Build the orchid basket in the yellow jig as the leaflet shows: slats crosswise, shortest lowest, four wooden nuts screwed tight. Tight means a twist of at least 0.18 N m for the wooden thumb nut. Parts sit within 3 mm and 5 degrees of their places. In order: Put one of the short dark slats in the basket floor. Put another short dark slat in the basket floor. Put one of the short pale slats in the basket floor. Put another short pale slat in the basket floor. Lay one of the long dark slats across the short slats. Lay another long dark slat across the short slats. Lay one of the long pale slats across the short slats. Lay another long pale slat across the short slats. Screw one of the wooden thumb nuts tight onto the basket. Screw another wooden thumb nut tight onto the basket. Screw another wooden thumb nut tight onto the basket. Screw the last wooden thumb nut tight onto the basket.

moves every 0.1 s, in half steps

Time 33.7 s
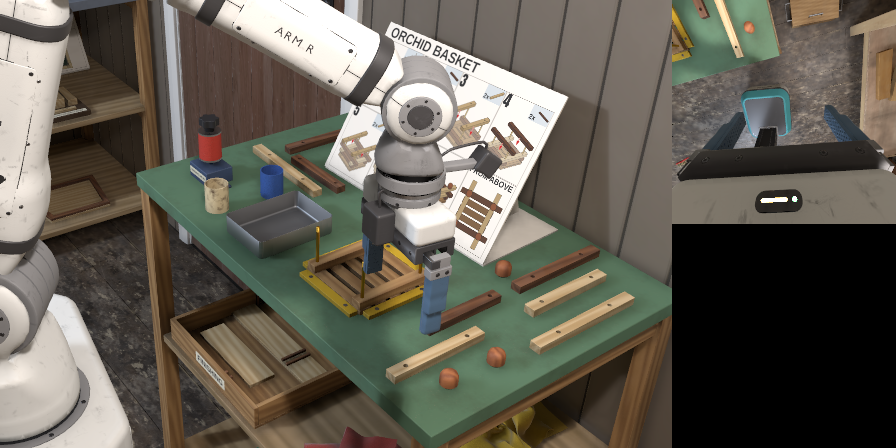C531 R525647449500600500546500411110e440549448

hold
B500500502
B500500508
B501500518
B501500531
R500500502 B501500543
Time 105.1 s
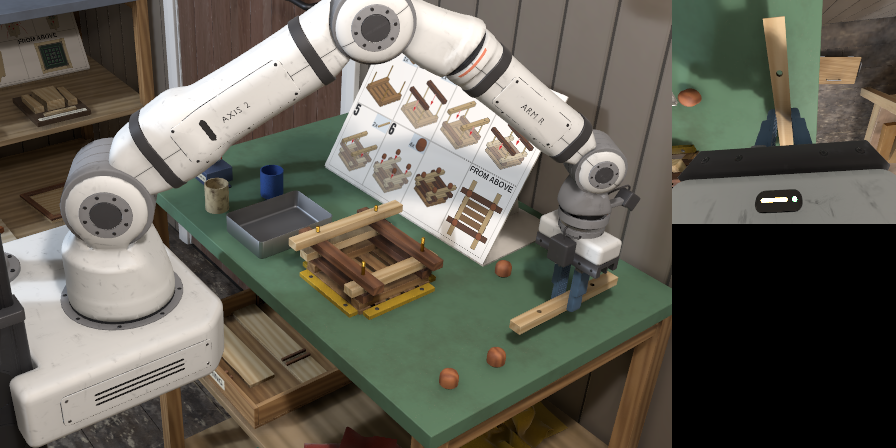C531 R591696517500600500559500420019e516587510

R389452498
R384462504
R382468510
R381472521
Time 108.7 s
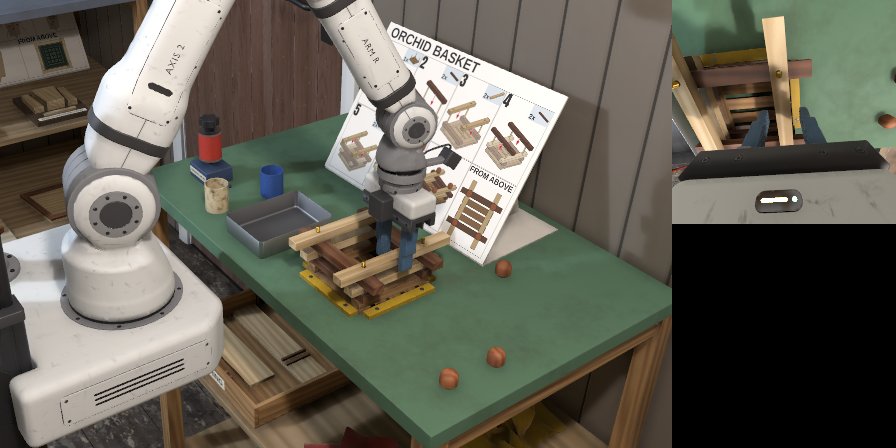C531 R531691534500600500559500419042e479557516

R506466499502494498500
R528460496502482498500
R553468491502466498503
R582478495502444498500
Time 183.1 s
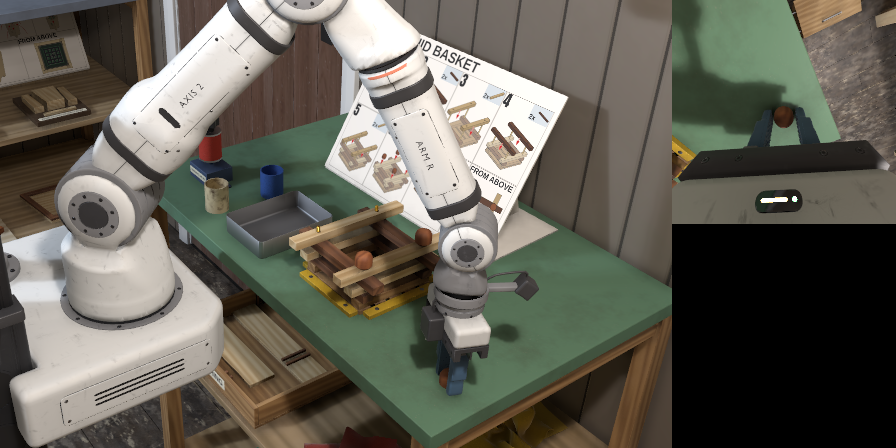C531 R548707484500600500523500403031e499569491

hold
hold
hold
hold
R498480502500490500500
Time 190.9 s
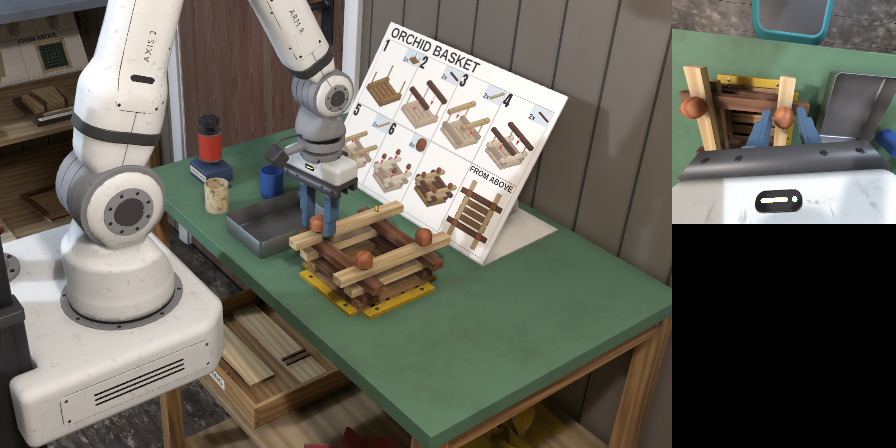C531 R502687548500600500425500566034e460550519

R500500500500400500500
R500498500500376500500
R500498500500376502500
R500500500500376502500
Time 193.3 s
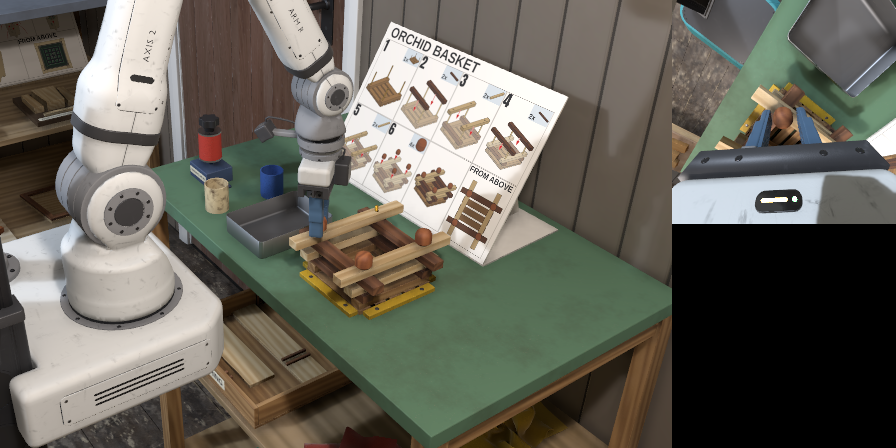C531 R502687548500600500506500600034e459550519

R500500500500384502466
R500498500500426500500
R500500500500470500500
hold
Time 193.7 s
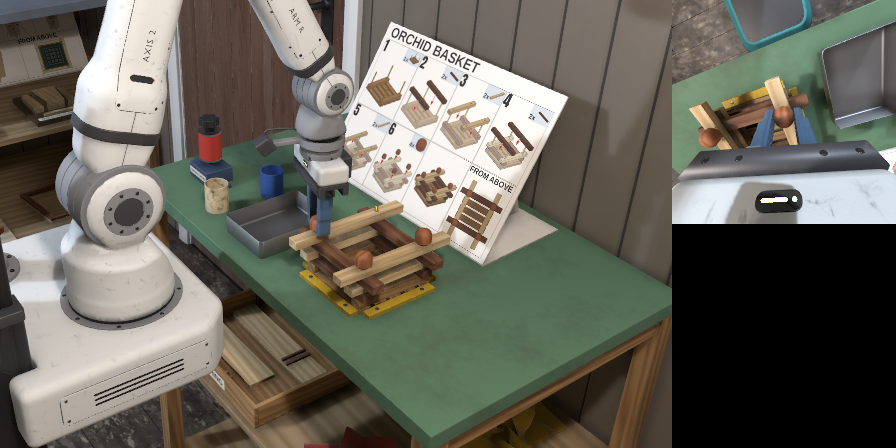C531 R502687548500600500462500592026e459550519

R500500500
hold
R500500500500510500500
R500500500500552500500
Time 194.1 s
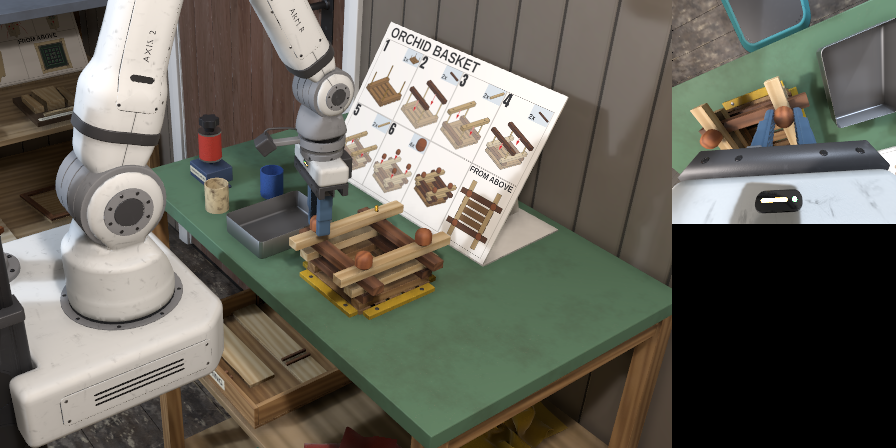C531 R502687548500600500468500595025e459550519

R500500500500596500500
R500500502500620498500
R500500502500624498500
R500500502500624498500
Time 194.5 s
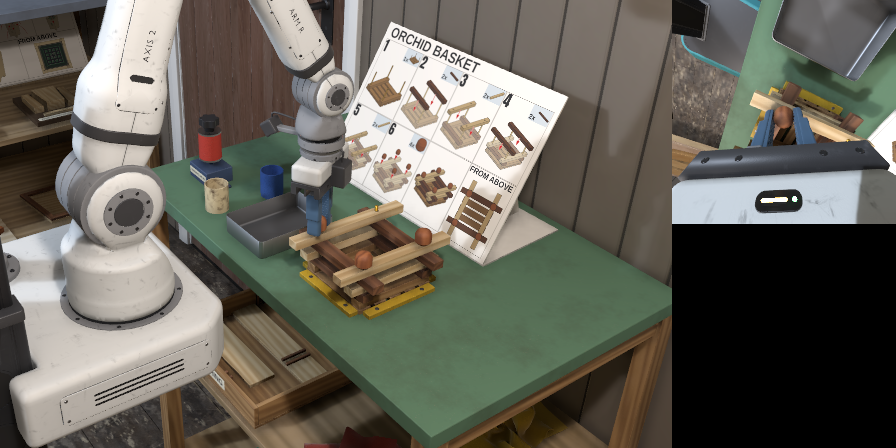C531 R502687548500600500550500587025e459550519

R500500502500624500500
R500500502500624500500
R500500502500624500500
R500500504500626500500
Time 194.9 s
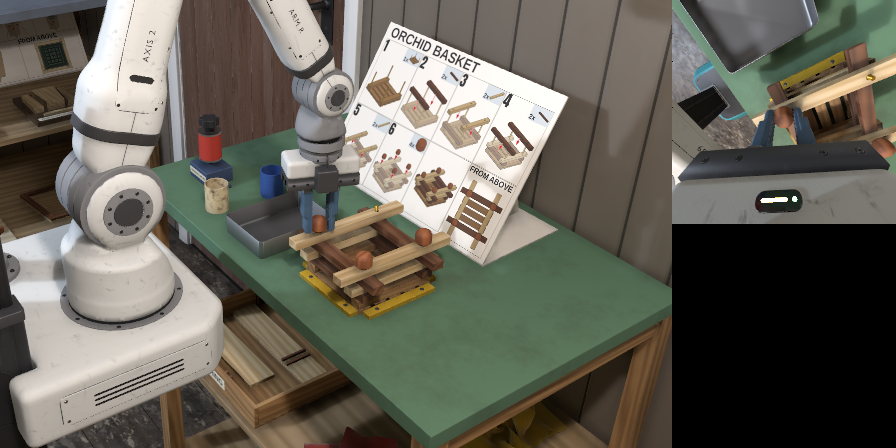C531 R501687548500600500599500516025e459550519

R500500504500626500500
R502500504500624498500
R502500504500624498500
R502500504500626498500
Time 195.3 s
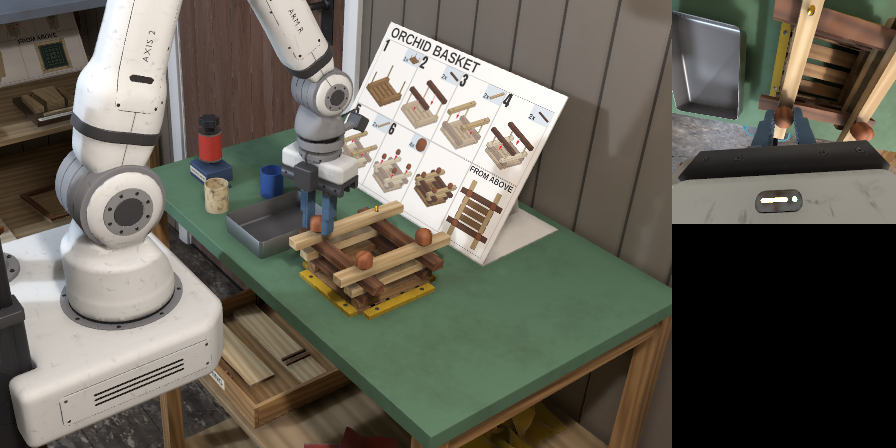C531 R501687548500600500574500432025e459550519

R502500504500626500500
R502500502500624500500
R502500502500624498500
R502500502500624498500
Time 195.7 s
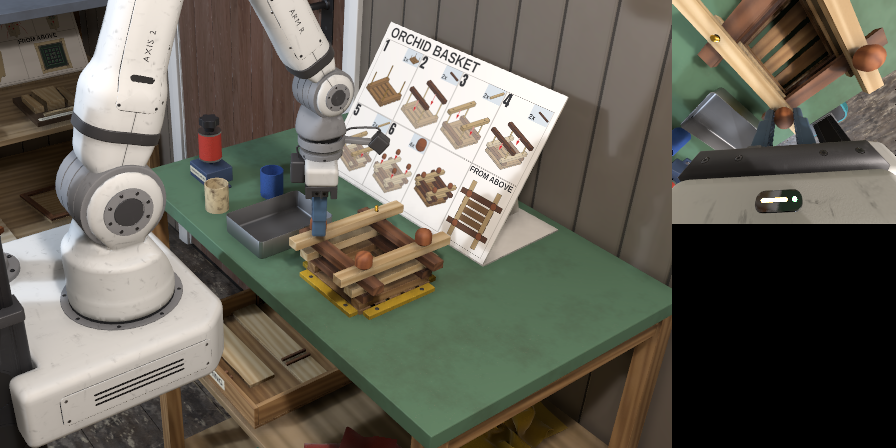C531 R501687548499600500504500400025e460550519

R502500502500624498500
R502500502500626498500
R502500502500626498500
R502500502500624498500
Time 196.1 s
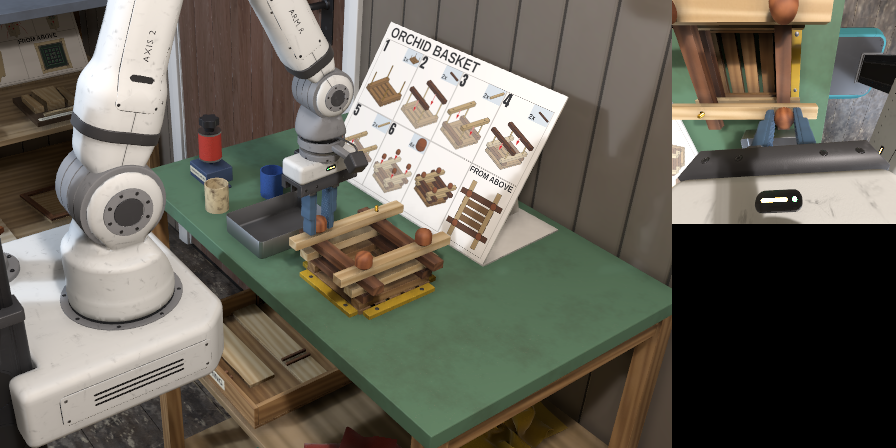C531 R501687548500600500424500435025e460550519

R502500502500624500500
R502500502500624500500
R502500502500626498500
R502502502500626498500
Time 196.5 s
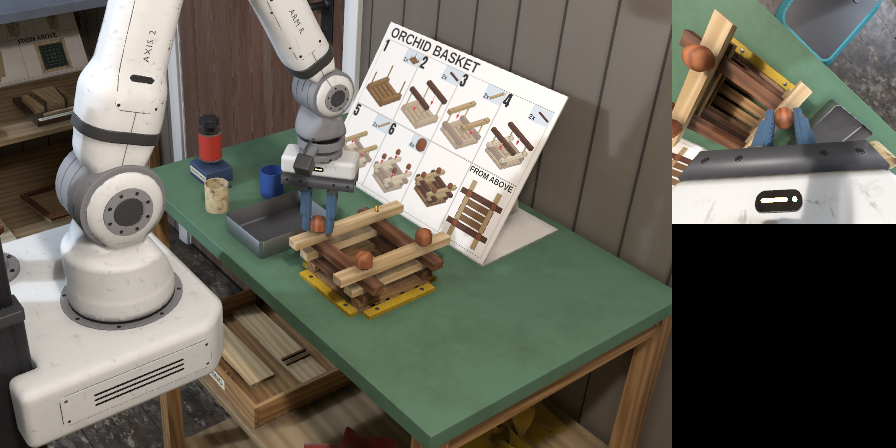C531 R501687548500600500404500529025e460550519

R502500502500616498510
R502500502500574498509
R502500502500530500500
hold
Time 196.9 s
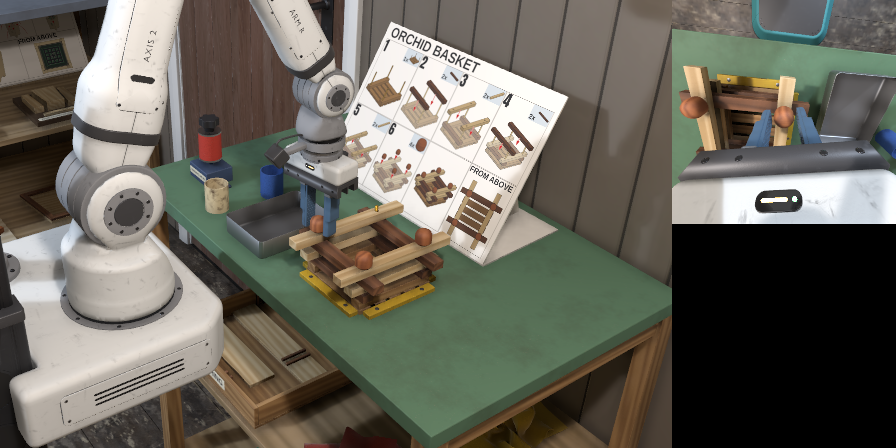C531 R502687548500600500427500568034e460550519

hold
hold
R500500500500450498500
R500500500500400500500
R500500500500376500500
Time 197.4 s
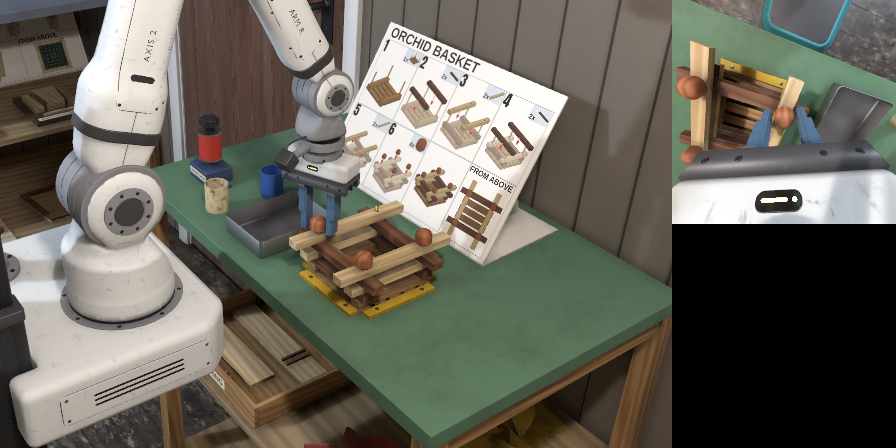C531 R502687548500600500413500549034e460550519

R500500500500376500500
R500500500500376500500
R500500500500374502500
R500500500500374502500
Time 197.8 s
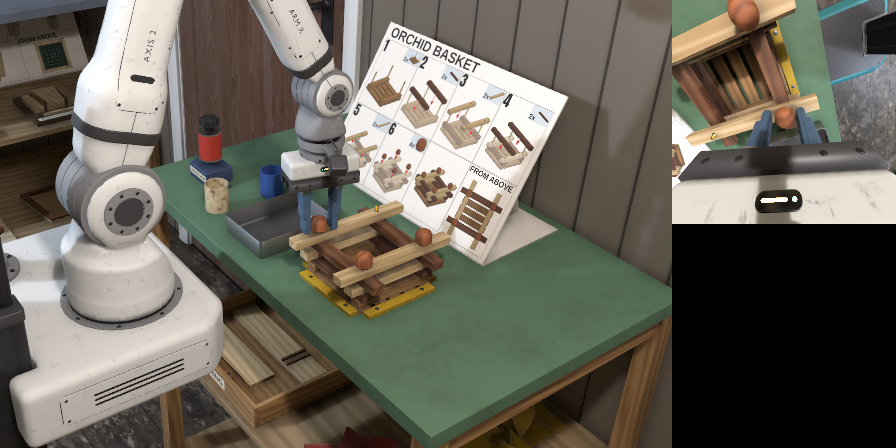C531 R502687548500600500412500453034e460550519

R500500500500376502500
R500500500500376500500
R500500500500376500500
R500498500500374500500
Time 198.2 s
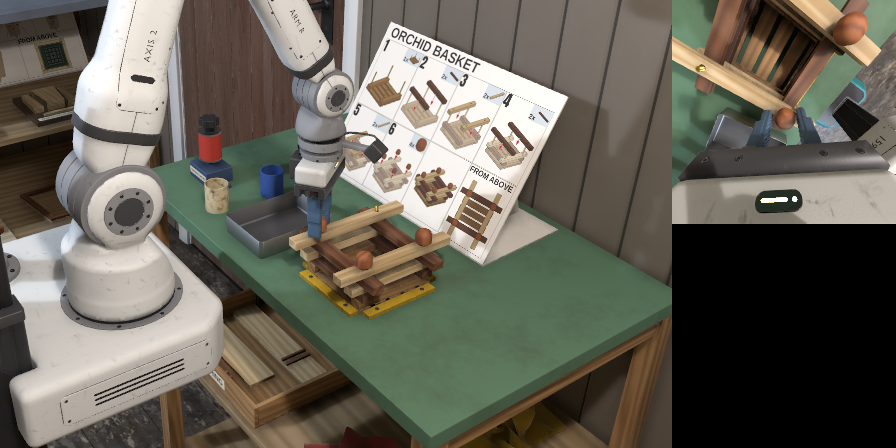C531 R502687548500600500482500402034e460550519

R500498500500374502500
R500500498500376502500
R500500500500376500500
R500500500500376500500
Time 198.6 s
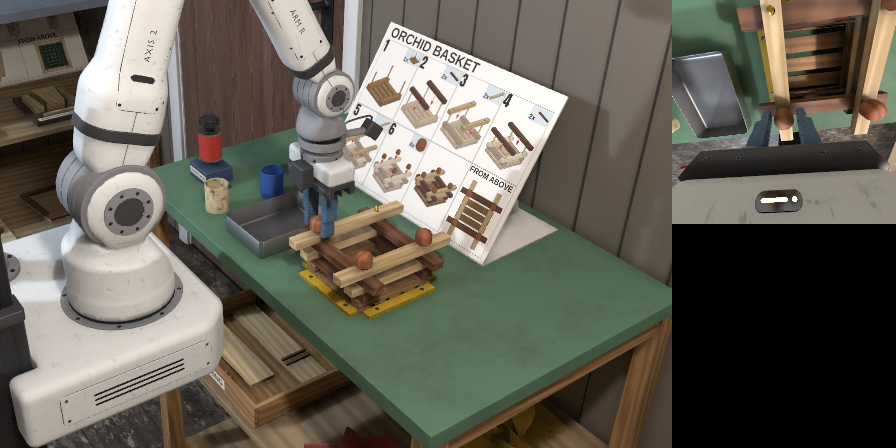C531 R502687548500600500566500425034e460550519

R498500500500376500500
R500500500500376502500
R500500500500374502500
R500500500500374500500
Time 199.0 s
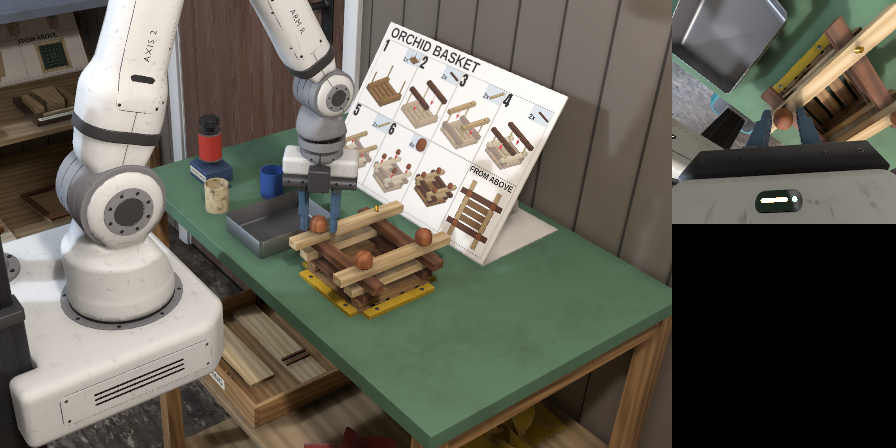C531 R502687548500600500600500493034e460550519

R500500500500376500500
R500498500500376500500
R500500500500376500500
R500500500502374500500
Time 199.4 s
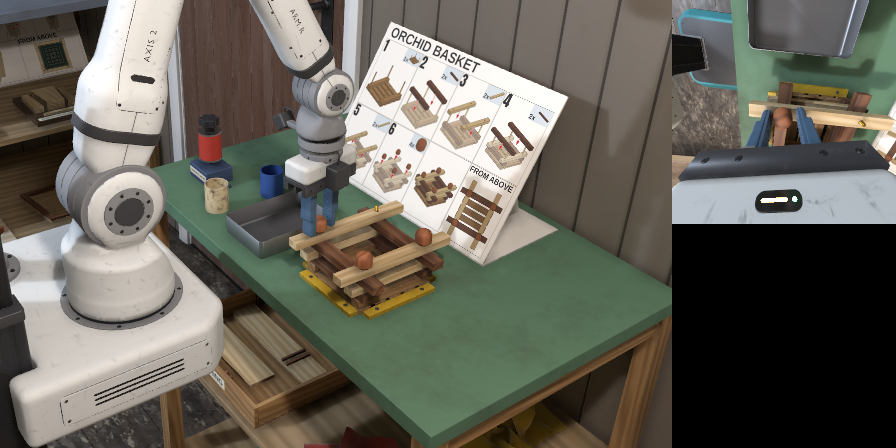C531 R502687548500600500567500574034e460550519

R500500500500374502500
R500500498500376500500
R500500500500384500466
R500498500500426500500
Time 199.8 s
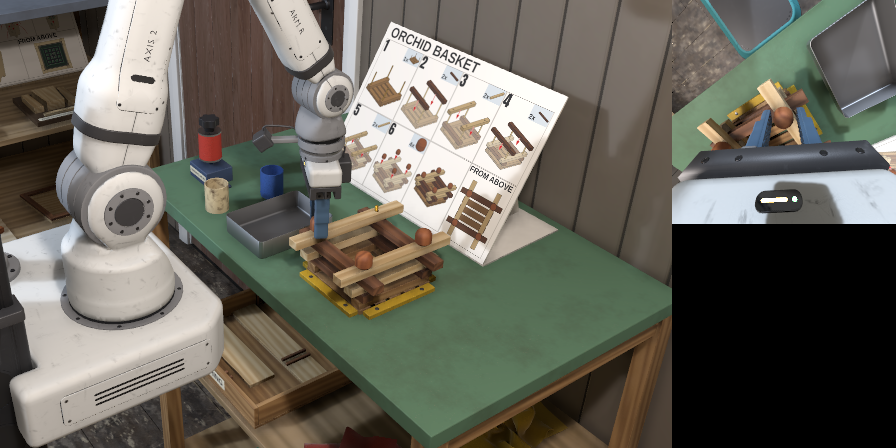C531 R502687548500600500485500599034e460550519

R500498500500470500500
R500500500
hold
hold
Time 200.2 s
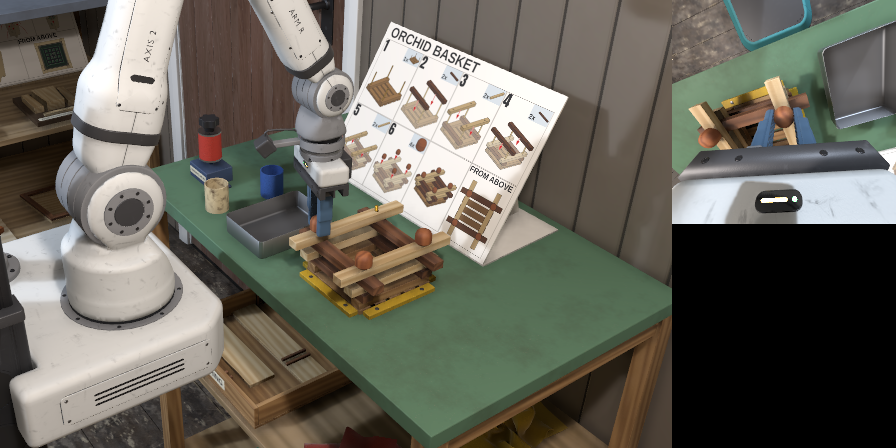C531 R502687548500600500462500593025e460550519

R500500500500510500500
R500500500500550500500
R498500500500596500500
R498500500500620500500
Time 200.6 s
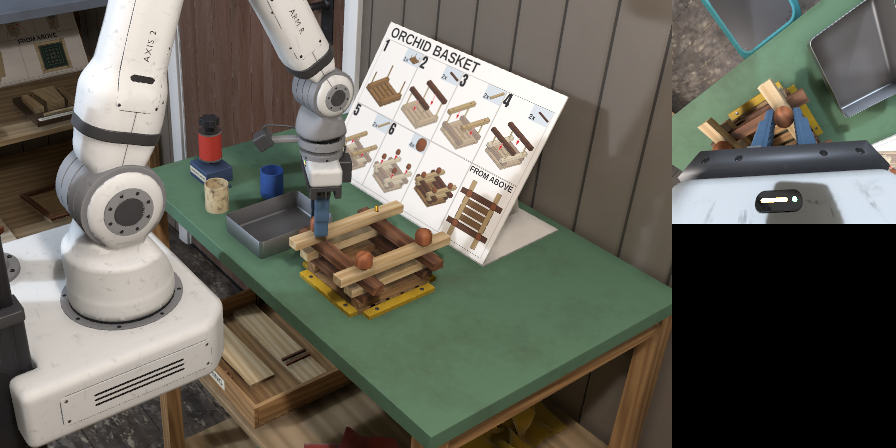C531 R502687548500600500485500599025e460550519

R498500502500624500500
R498500502500624500500
R500500502500626500500
R500500502500626500500
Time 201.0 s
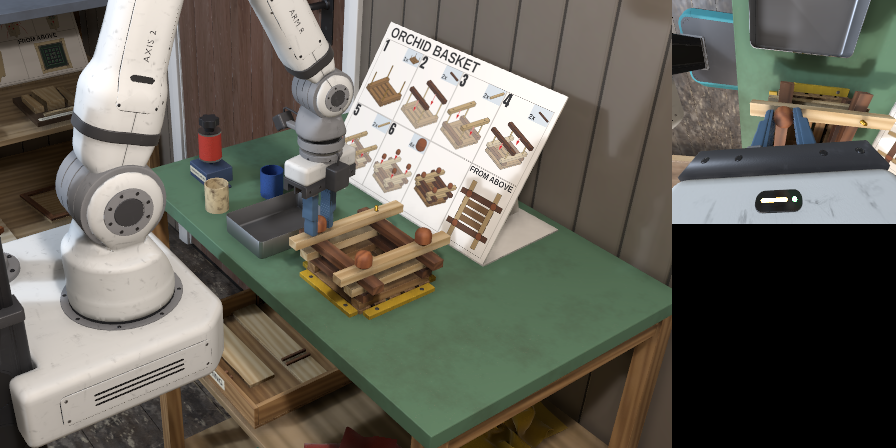C531 R502687548500600500567500574025e460550519

R500500502500626500500
R500500504500626500500
R500500504500626500500
R502502504500624498500
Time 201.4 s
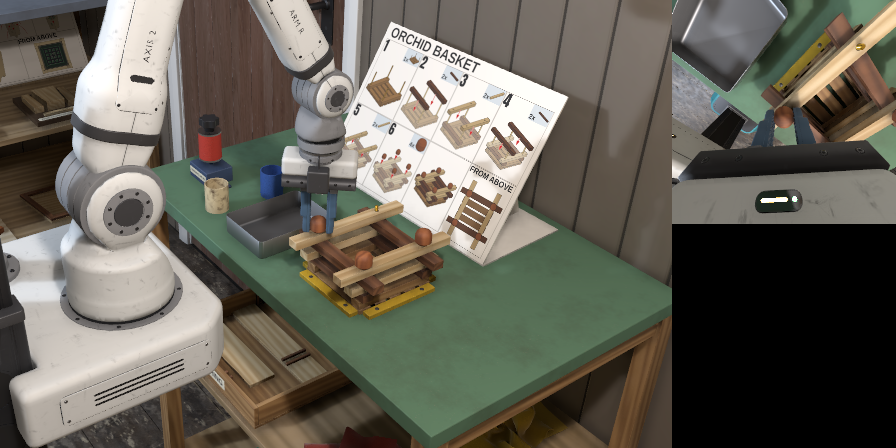C531 R501687548500600500598500482025e460550519

R502502504500624498500
R502500504500626500500
R502500504500626500500
R504502504500626498500
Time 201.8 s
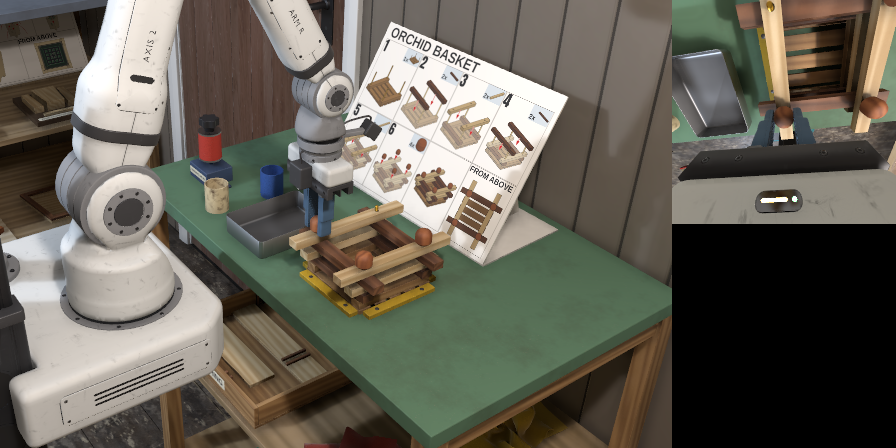C531 R501687548499600500547500412025e460550519

R504502502500624498500
R504500502500624498500
R504500502500626498500
R502502502500626498500
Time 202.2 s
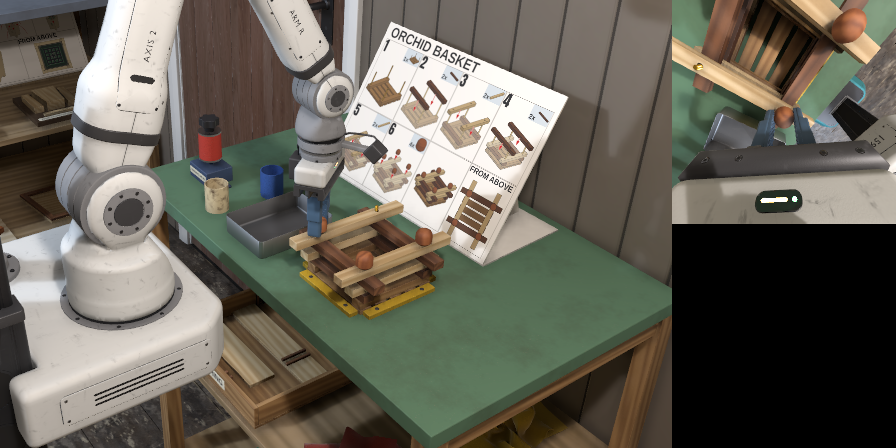C531 R501687548499600500461500408025e460550519

R502502502500626498500
R502500502500626498500
R502502502500626498500
R502502502500624500500
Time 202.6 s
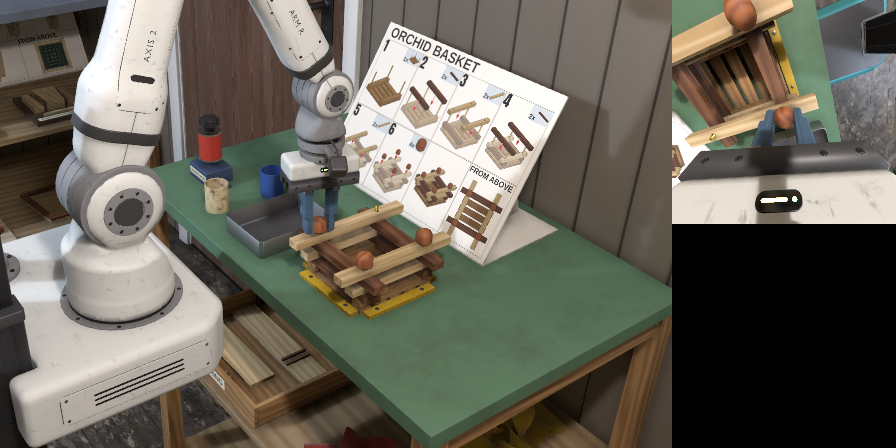C531 R501687548500600500403500474025e460550519

R502502500500624500500
R500502500500624498500
R500502500500616498510
R500500500500576500509
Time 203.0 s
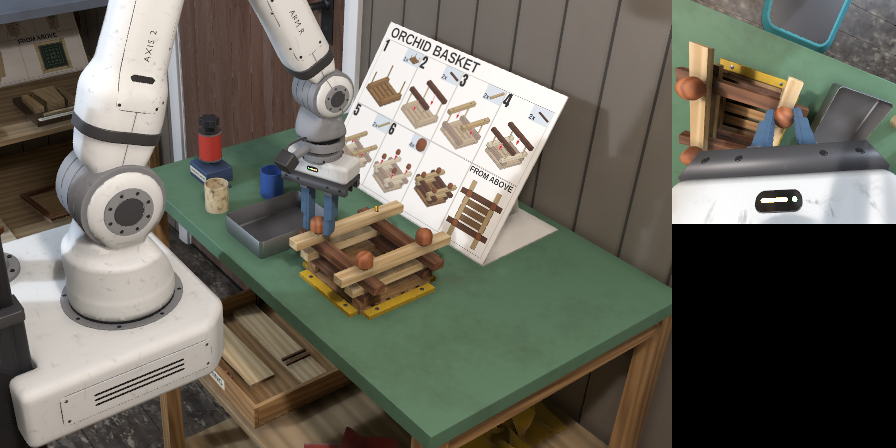C531 R502687548500600500418500557028e460550519

hold
R500500500
hold
R500500500500500500500
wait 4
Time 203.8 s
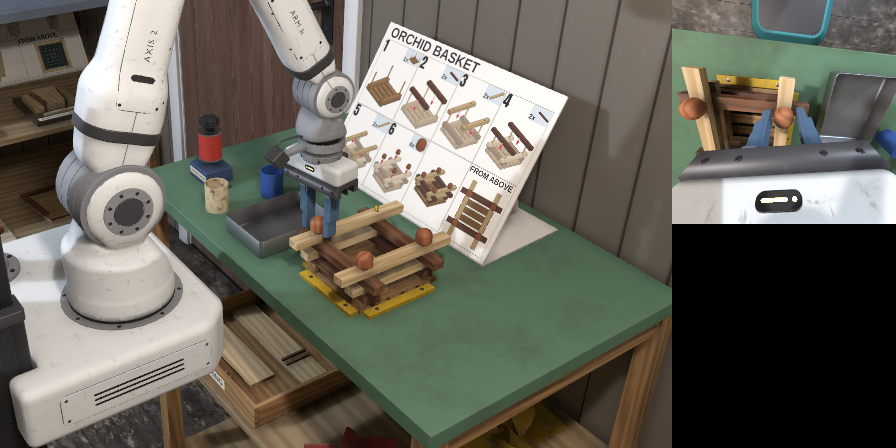C531 R502687548500600500426500568034e460550519

R500500500500450500500
R500500500500400500500
R500500500500378500500
R500498500500376500500
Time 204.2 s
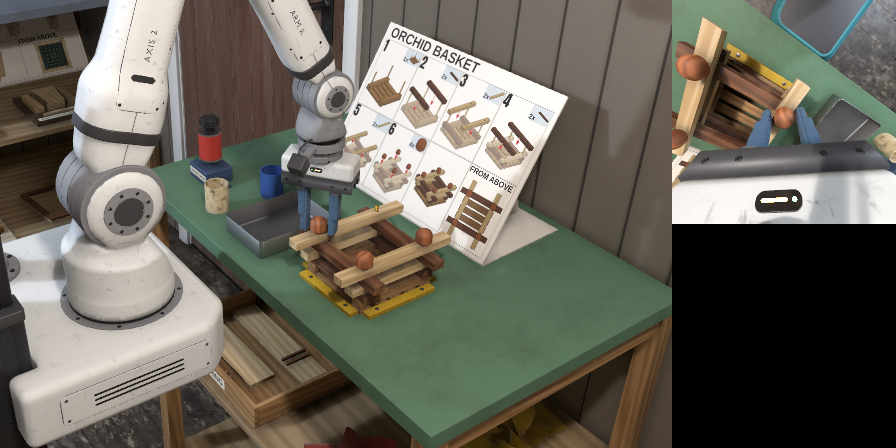C531 R502687548500600500402500518034e460550519

R500498500500374500500
R500500500500374500500
R500500500500376502500
R500500500500376502500
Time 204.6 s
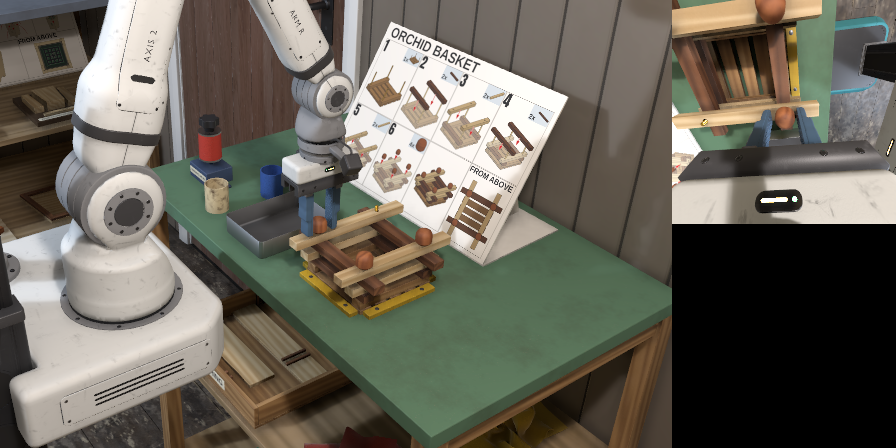C531 R502687548500600500425500434034e460550519

R500500500500376500500
R500500500500376500500
R500498500500376500500
R500498500500374502500
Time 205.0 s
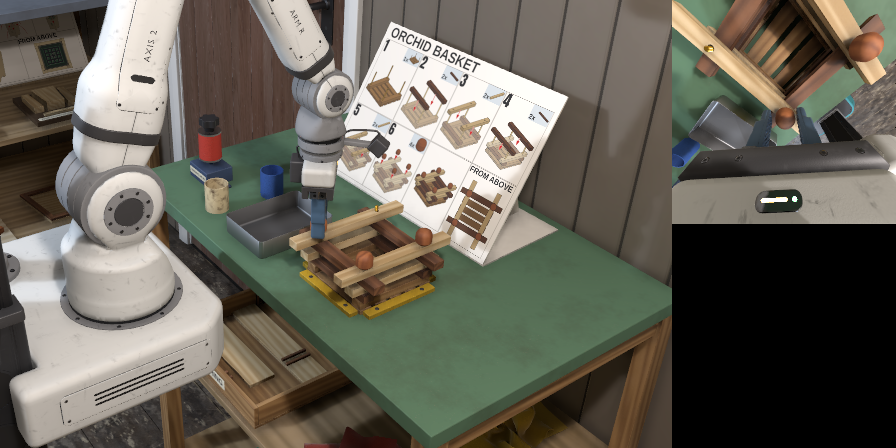C531 R502687548500600500504500400034e460550519

R500500500500374502500
R500500500500376500500
R500500500500376500500
R498500500500376500500
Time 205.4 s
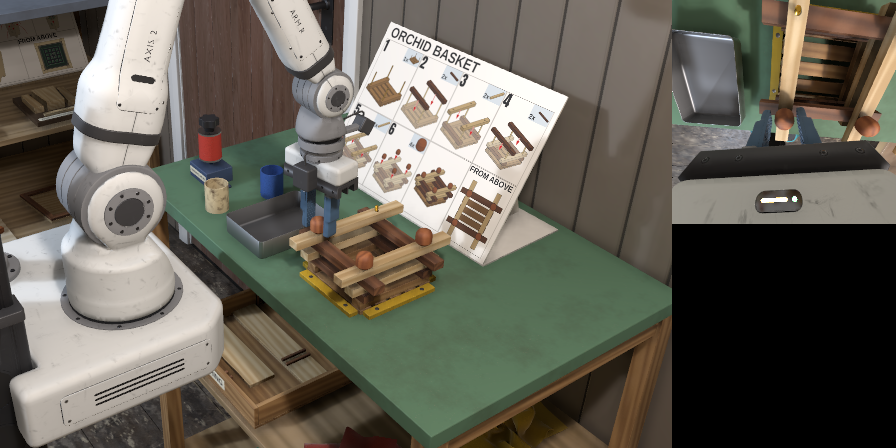C531 R502687548500600500581500441034e460550519

R500500500500374500500
R500500500500374500500
R500498500500376502500
R500498500500376502500
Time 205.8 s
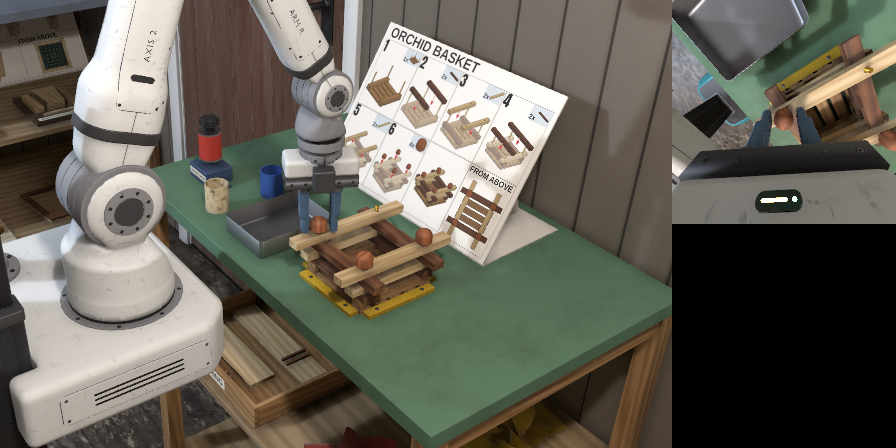C531 R502687548500600500596500527034e460550519

R500500500500376500500
R500500498500376500500
R500500500500376500500
R500500500502374500500
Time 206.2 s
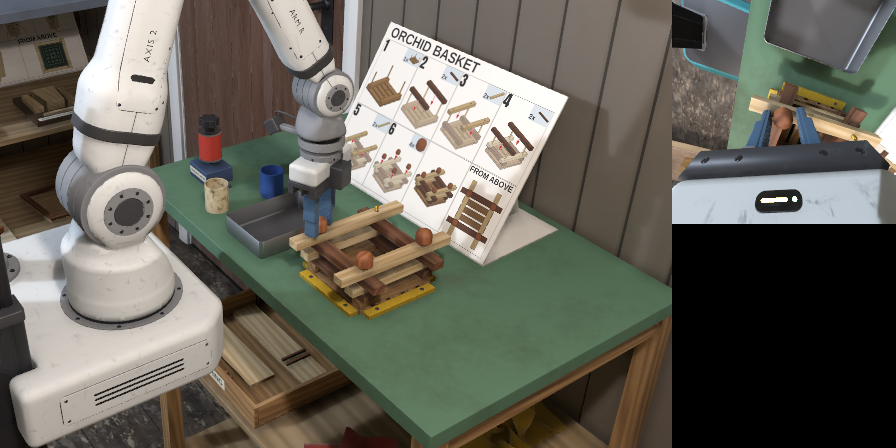C531 R502687548500600500539500592034e460550519

R500500500502374500500
R500498500500384500466
R500498500500426500500
R500500500500470500500
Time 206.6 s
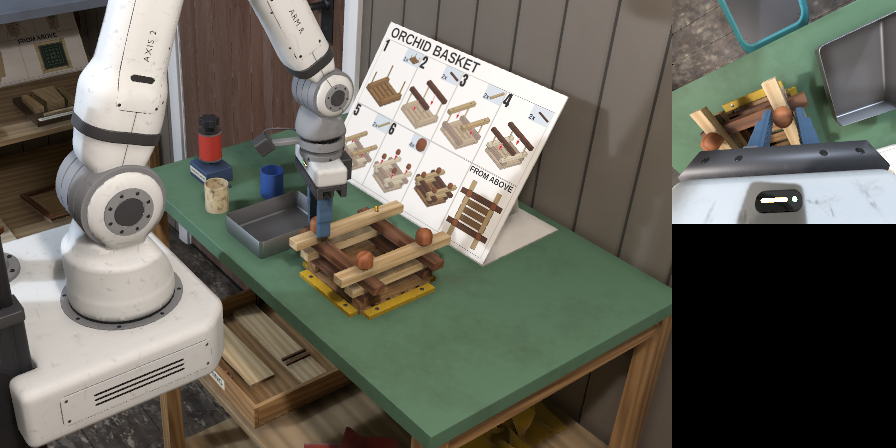C531 R502687548500600500465500594027e460550519

hold
R500500500500508500500
R500500500500552500500
R500500500500596500500
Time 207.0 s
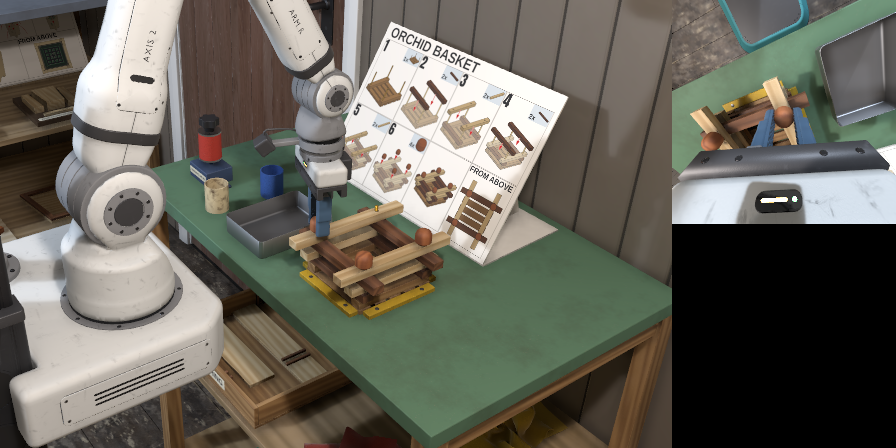C531 R502687548500600500475500597025e460550519

R500500500500620500500
R500500502500624500500
R500500502500626500500
R500500502500626500500
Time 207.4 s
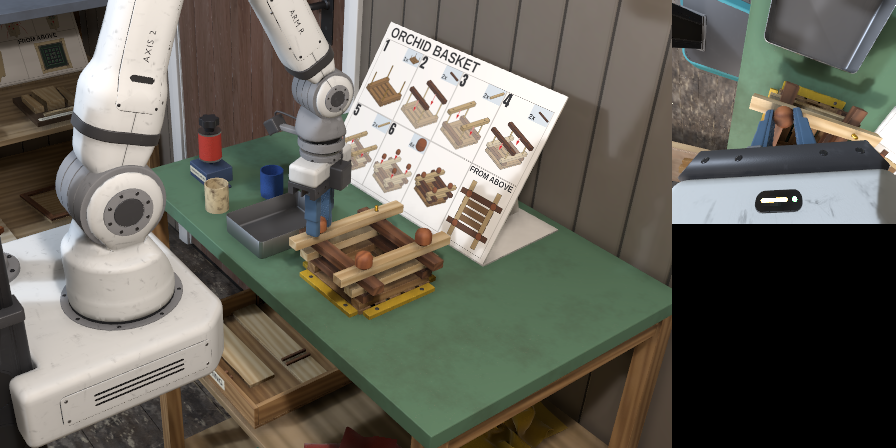C531 R502687548500600500559500581025e460550519

R500500502500624500500
R500500504500624500500
R500500504500624500500
R500500504500626500500
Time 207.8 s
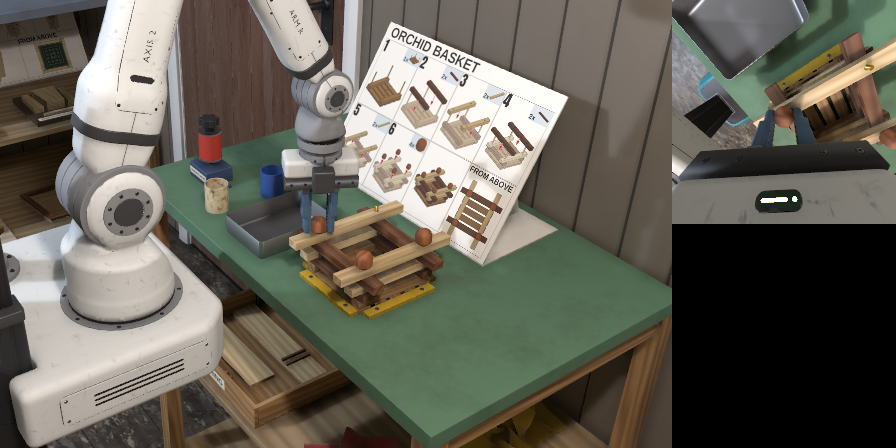C531 R501687548500600500600500505025e460550519

R502500504500626500500
R502500504500624500500
R502500504500624498500
R502500502500624498500
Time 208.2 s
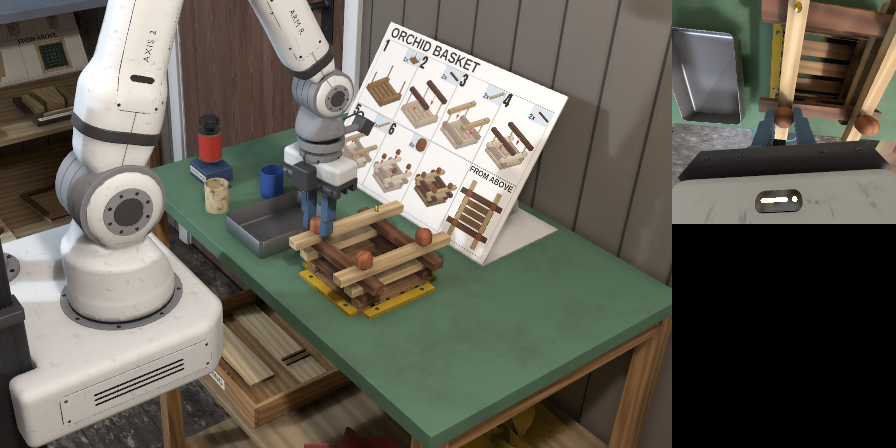C531 R501687548500600500566500425025e460550519

R502500502500626498500
R502500502500626498500
R502500502500624498500
R502500502500624500500
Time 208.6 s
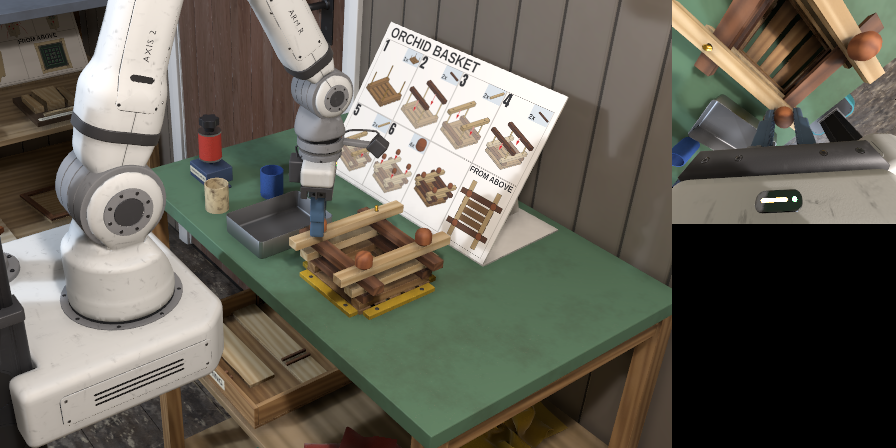C531 R501687548500600500482500402025e460550519

R502500502500626500500
R502500502500626500500
R502502502500624498500
R502502500500624498500
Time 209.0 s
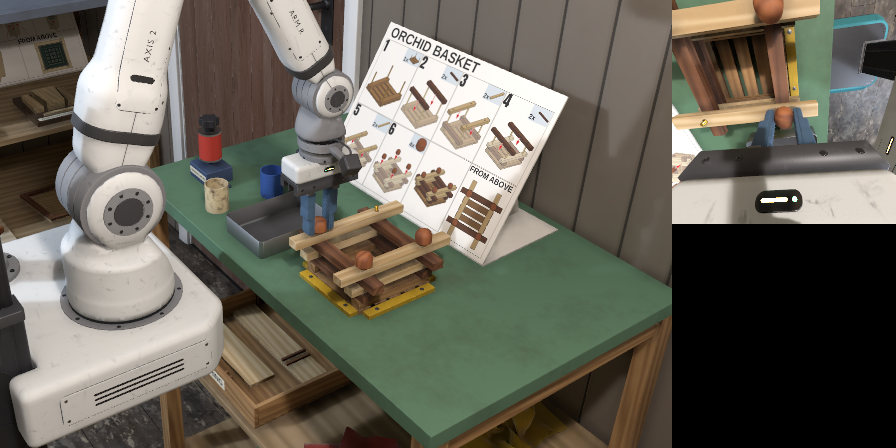C531 R501687548500600500417500444025e460550519

R502502500500624500500
R502502500500626500500
R502502500500626500500
R502502500500616500510
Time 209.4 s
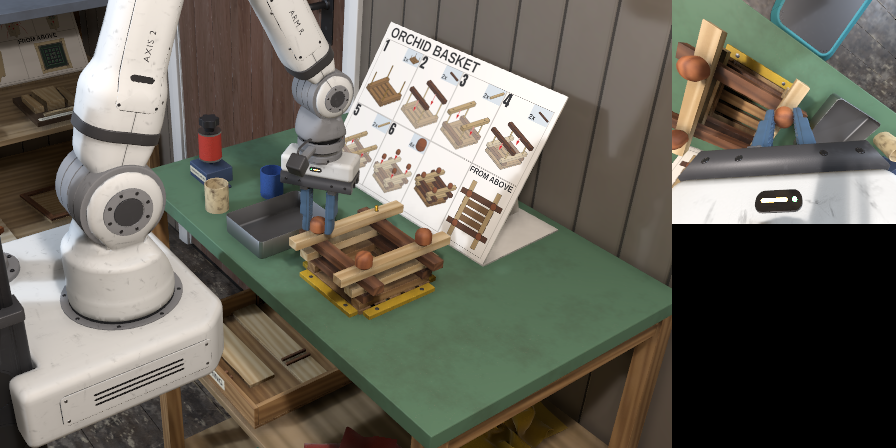C531 R501687548500600500408500540025e460550519

R502502500500574500509
R502500500500530500500
R500500500
hold
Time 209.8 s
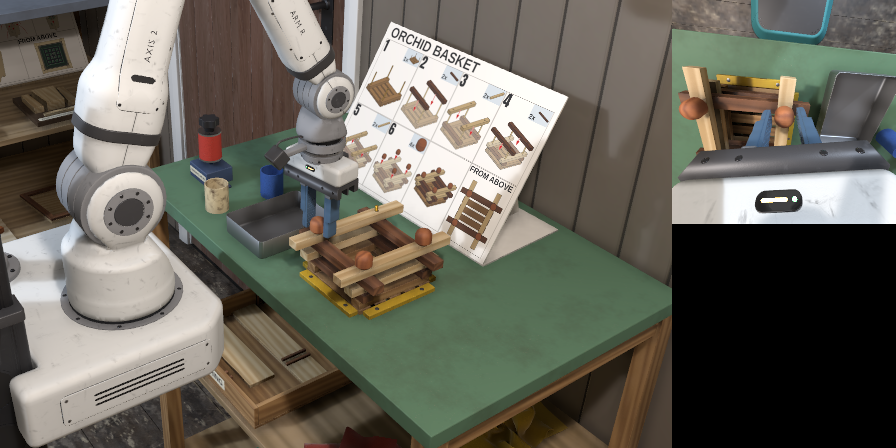C531 R502687548500600501427499568034e460550519

hold
hold
R500498500500452500500
R500498500500404500500
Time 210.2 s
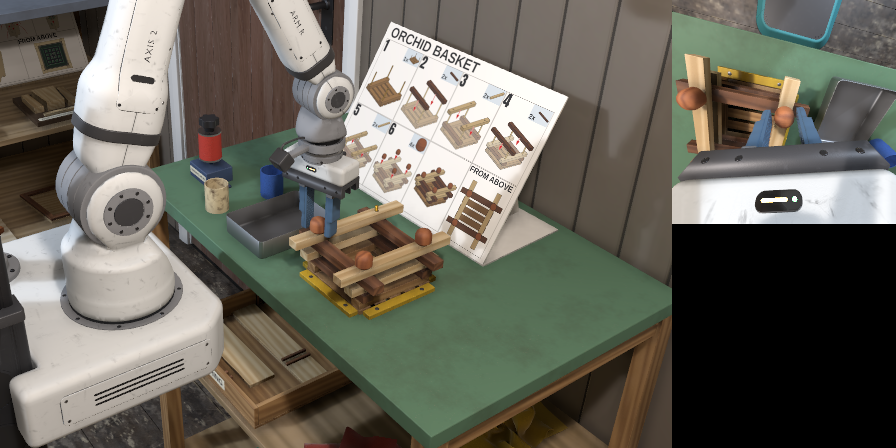C531 R502687548500600500419500559034e460550519

R500500500500382500500
R500500500500382500500
R500500500500382500500
R500500500500382500500
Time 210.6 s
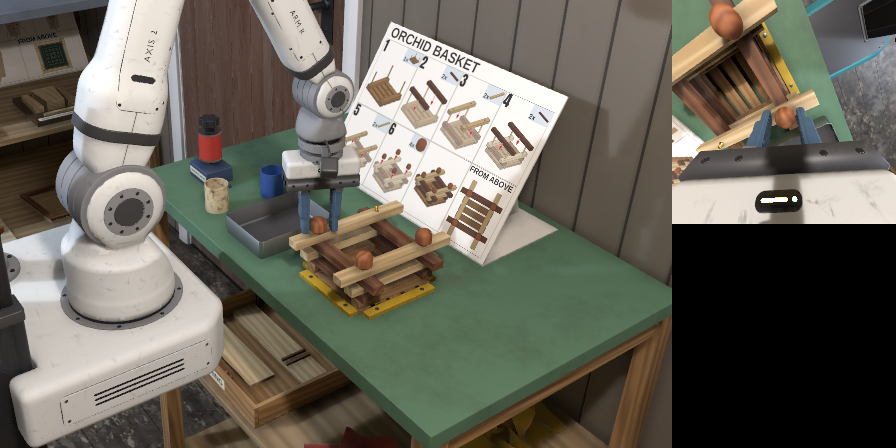C531 R502687548500600500405500468034e460550519

R500500500500380500500
R500500500500380500500
R500500500500382502500
R500500500500382502500
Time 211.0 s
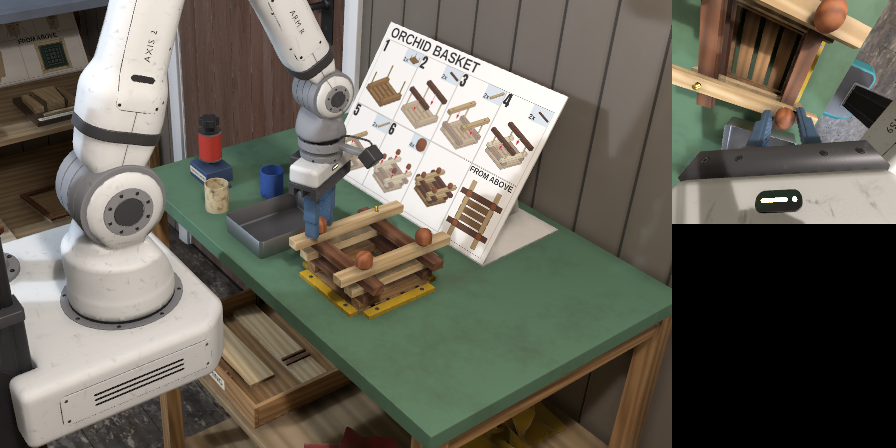C531 R502687548500600500453500412034e460550519

R500500500500382500500
R500498500500380500500
R498498500500380500500
R500500500500382500500
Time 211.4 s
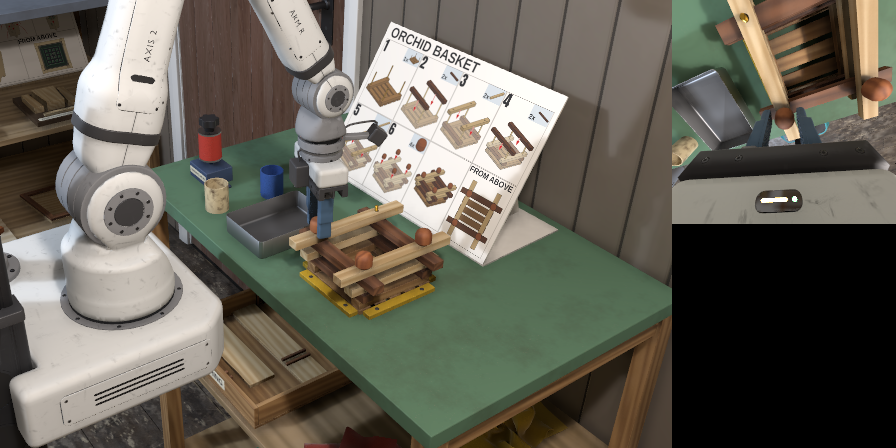C531 R502687548500600500546500411034e460550519

R500500500500382500500
R500500500500382502500
R500500500500380502500
R500500500500388500466
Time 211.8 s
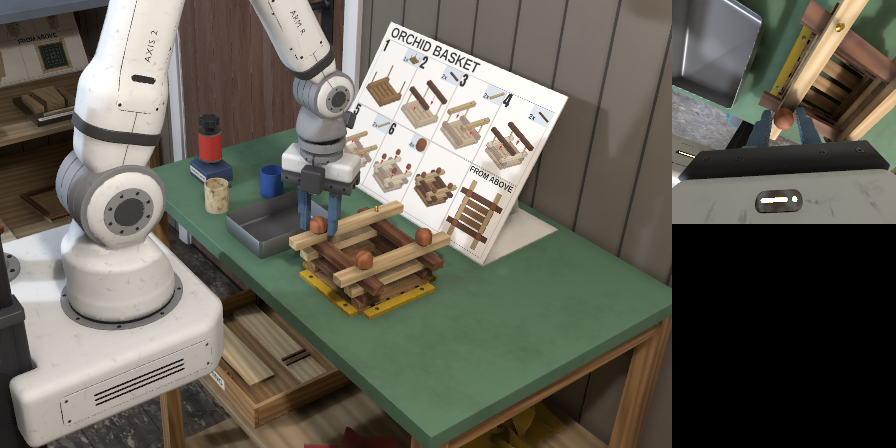C531 R502687548500600500597500476034e460550519

R500500500500428500500
hold
R500500500500496500500
hold
hold
